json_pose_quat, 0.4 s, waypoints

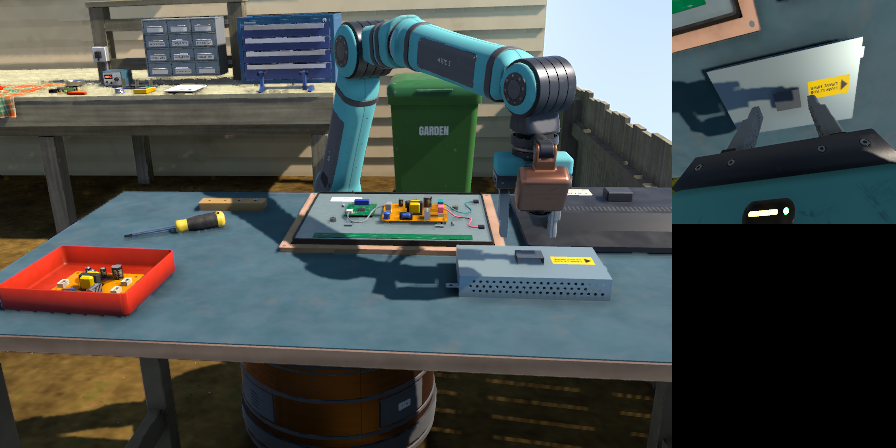R 725 415 939, -1 0 -100, -1 100 0, 64. Base. Camera 1706 240 1296, -93 -12 -33, -12 99 -4
{"arm": {"position": [0.725, 0.415, 0.939], "rotation": [0.003, 0.005, -1.000, 0.002], "gripper": 0.064}, "base": [0.000, 0.000, 0.000]}

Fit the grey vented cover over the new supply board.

{"arm": {"position": [0.730, 0.419, 0.899], "rotation": [0.001, -0.009, -1.000, 0.001]}}
